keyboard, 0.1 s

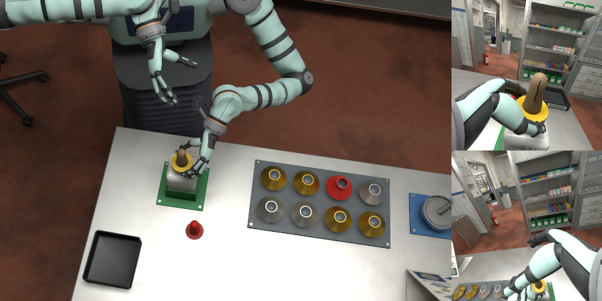R -41 922 598, 76 58 -29, -43 12 -89, 81, tips 13 -10 103, 18 89 104, 3 90 105. L -49 1212 534, -78 58 -25, -30 0 95, 54, tips 14 -6 105, 19 -73 106, 4 -73 105. Camera 2186, 5 90 43, 100 -5 0

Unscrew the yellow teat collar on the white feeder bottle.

L> a1 q8 x15
